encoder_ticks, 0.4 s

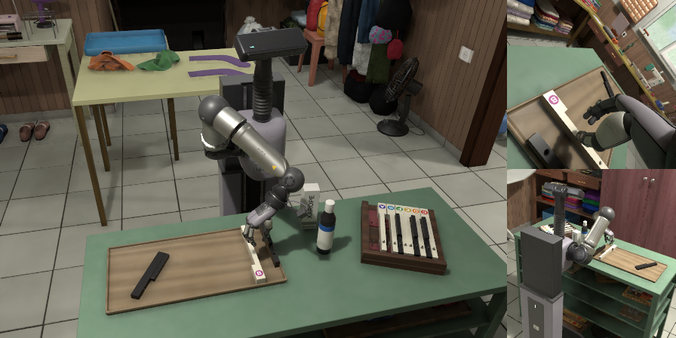R joints 144 11 36 99 -62 -85 138, 477 -114 87, 1 1 -100, 11 -99 0, 20, tips 12 23 104, 20 56 106, 5 56 106, -8 34 55. Torso joints 666. Base. Camera 1377 -358 945, -81 20 -55, 23 97 2
3688,2170,2463,3178,1346,1085,3614,20,12,23,104,20,56,106,5,56,106,-8,34,55,666,0,0,2048

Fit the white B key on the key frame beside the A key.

3693,2180,2440,3222,1359,1095,3669,20,12,23,105,20,55,106,5,55,106,-8,34,55,666,0,0,2048
